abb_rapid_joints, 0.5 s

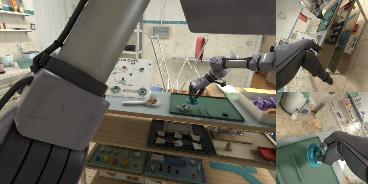R joints -12 48 94 88 -55 -89, 402 -437 89, 31 -3 -95, 33 94 8, 5, tips 15 33 124, 22 62 125, 5 44 65, -12 41 58, -27 39 53. L joints -12 35 109 -111 63 102, 379 220 182, 32 -2 -95, -23 97 -10, 96, tips 15 12 123, 26 -105 124, 5 -106 125, -16 -106 122, -40 -102 103. Torso joints 647. Base. Camera -176 425 459, 75 -57 -33, -59 -80 3
T_ROB_R: MoveAbsJ [-11.9,48.3,94.0,87.5,-54.5,-88.8], vmax, fine, tool0;
T_ROB_R: g_MoveTo 5.3;
T_ROB_R: Set_thumb [14.7,32.6,124.0];
T_ROB_R: Set_index [21.8,62.1,125.4];
T_ROB_R: Set_middle [5.0,43.7,65.3];
T_ROB_R: Set_ring [-11.6,41.4,58.1];
T_ROB_R: Set_little [-27.4,38.8,53.1];
T_ROB_L: MoveAbsJ [-12.0,35.3,109.5,-110.5,63.0,101.8], vmax, fine, tool0;
T_ROB_L: g_MoveTo 96.0;
T_ROB_L: Set_thumb [15.1,12.0,123.1];
T_ROB_L: Set_index [25.9,-105.5,124.4];
T_ROB_L: Set_middle [5.0,-106.3,125.3];
T_ROB_L: Set_ring [-16.1,-106.4,121.7];
T_ROB_L: Set_little [-39.7,-102.1,103.2];
Set_torso [646.7];
Set_base [0.0,0.0,0.0];

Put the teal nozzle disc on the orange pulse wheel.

T_ROB_R: MoveAbsJ [-10.1,21.2,104.3,27.9,-48.4,-35.7], vmax, fine, tool0;
T_ROB_R: g_MoveTo 0.0;
T_ROB_R: Set_thumb [15.7,38.4,122.7];
T_ROB_R: Set_index [21.8,55.3,123.4];
T_ROB_R: Set_middle [5.0,44.4,64.1];
T_ROB_R: Set_ring [-11.4,41.2,58.3];
T_ROB_R: Set_little [-27.1,38.6,53.2];
T_ROB_L: Set_thumb [15.0,11.9,123.1];
T_ROB_L: Set_index [25.9,-105.4,124.4];
T_ROB_L: Set_middle [5.0,-106.2,125.3];
T_ROB_L: Set_little [-39.7,-102.0,103.2];
Set_base [0.1,0.2,0.0];
